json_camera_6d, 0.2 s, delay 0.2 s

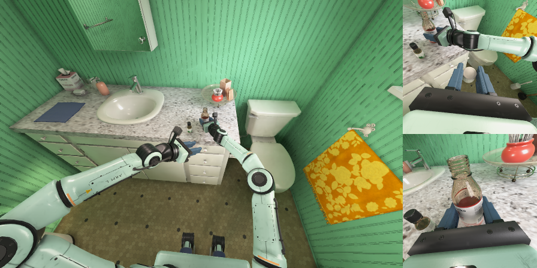R 24 -97 900, -35 -49 79, 93 -28 24, 52. L -26 60 605, 64 -5 77, 64 57 -50, 31. Camera 672, 0 -66 -75
{"right": {"position": [0.024, -0.097, 0.900], "rotation": [-0.101, -0.824, -0.558, 0.930, -0.277, 0.242], "gripper": 0.052}, "left": {"position": [-0.026, 0.060, 0.605], "rotation": [0.417, -0.817, -0.398, 0.645, 0.575, -0.504], "gripper": 0.031}}

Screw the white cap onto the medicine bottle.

{"right": {"position": [0.022, -0.038, 0.842], "rotation": [-0.123, -0.809, -0.575, 0.884, -0.352, 0.307], "gripper": 0.042}, "left": {"position": [-0.026, 0.060, 0.605], "rotation": [0.417, -0.817, -0.398, 0.645, 0.575, -0.503], "gripper": 0.022}}
